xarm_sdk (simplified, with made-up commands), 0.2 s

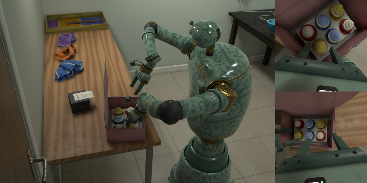R 460 -94 176, 49 13 -86, 24 -97 -1, 74. L 477 79 79, 31 -36 -88, -76 -65 0, 61. Base. Camera 530 1281 1083, -5 -83 -56, -100 6 1
right.set_servo_cartesian([460.4, -93.8, 175.7, -179.5, -30.3, 13.5])
right.set_gripper_position(572)
left.set_servo_cartesian([477.0, 79.2, 78.6, 179.9, -28.0, -49.1])
left.set_gripper_position(473)
base.move(0.0, 0.0, 0.0)

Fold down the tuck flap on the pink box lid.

right.set_servo_cartesian([460.2, -94.1, 175.6, -179.5, -30.3, 13.5])
left.set_servo_cartesian([478.8, 83.5, 126.5, 176.9, -27.0, -44.8])
left.set_gripper_position(462)
base.move(0.1, 0.0, 0.0)
